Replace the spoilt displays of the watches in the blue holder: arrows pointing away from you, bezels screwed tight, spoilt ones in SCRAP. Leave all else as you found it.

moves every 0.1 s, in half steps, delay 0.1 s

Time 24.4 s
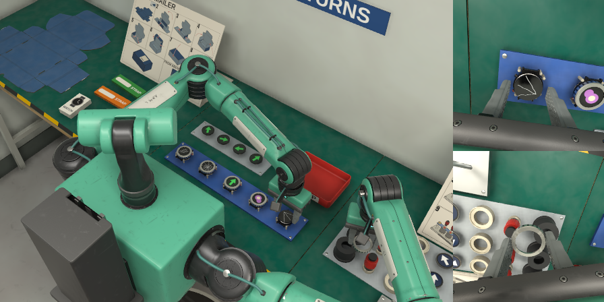C549 R578777411500600500405500531049e583734318 L536799448500600500424500565053e473726514

hold
L497498500500500500496
hold
L497498500500500500496
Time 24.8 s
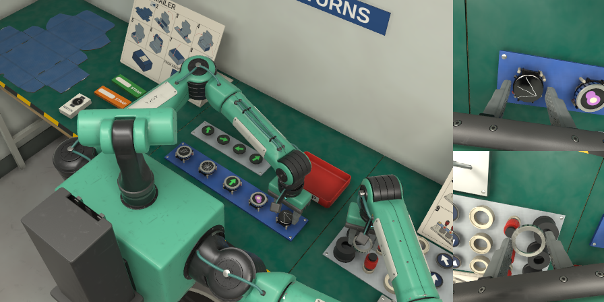C549 R578777411500600500405500531049e583734318 L536799448500600500424500565049e473726514

hold
L497498500501500499496
hold
L497500500500500500496
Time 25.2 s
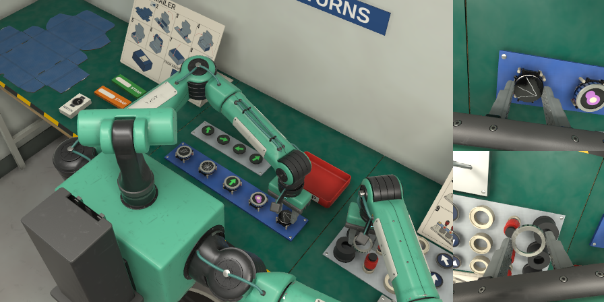C549 R578777411500600500405500531049e583734318 L536799448500600500424500565041e473726514

hold
L496500502500500500496
hold
L494500503500500500496
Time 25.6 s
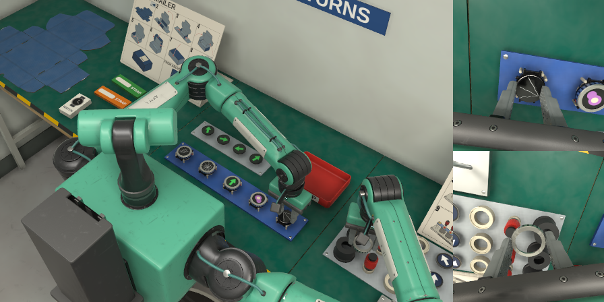C549 R578777411500600500405500531049e583734318 L536799448500600500424500565035e473726514

hold
L493500504501500501496
hold
L493502504503500503496
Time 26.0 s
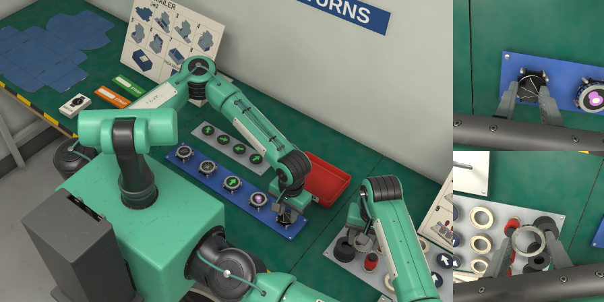C549 R578777411500600500405500531049e583734318 L536799447501600499424501565031e473726515

hold
L490502504501500501496
hold
hold
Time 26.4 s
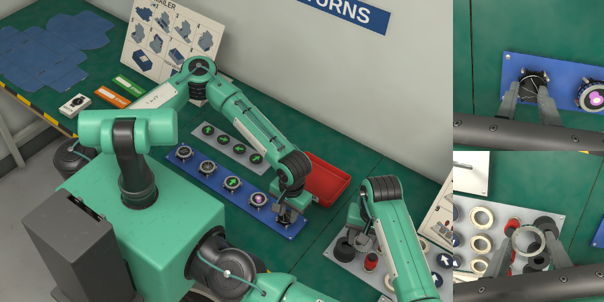C549 R578777411500600500405500531049e583734319 L537799447502600499424502565028e473726515

hold
L490504507502500504496
hold
L490504507
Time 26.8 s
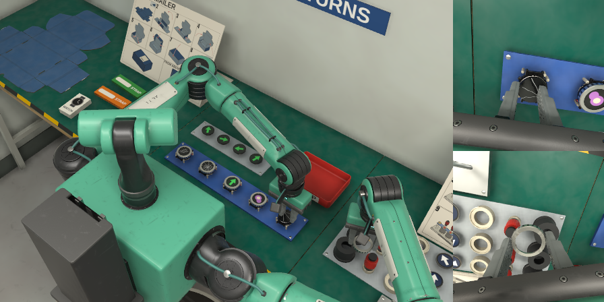C549 R578777411500600500405500531049e583734319 L537799447501600498424502565027e473726515

hold
L490504507504498504506
hold
L490504507503500503506
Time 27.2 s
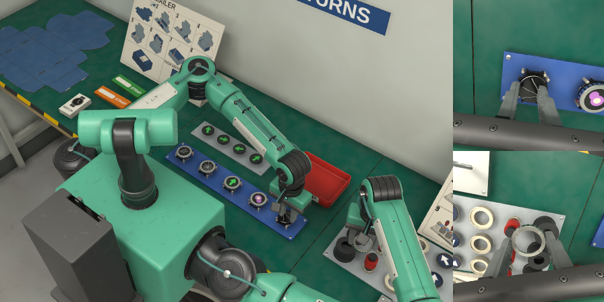C549 R578777411500600500405500531049e583734319 L537799447501600499424502565027e473726514

hold
L489504509503500503506
hold
hold
